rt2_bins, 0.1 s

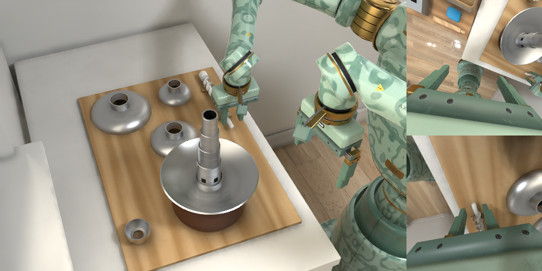R 427 -333 68, -3 -10 -99, 98 -19 -1, 36. L 487 38 313, 0 0 -100, 0 -100 0, 110. Base. Camera 992 452 1045, -35 -58 -74, -86 51 0

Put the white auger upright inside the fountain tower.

0 128 128 121 127 128 127 171 128 128 128 128 128 128 0 128 128 128
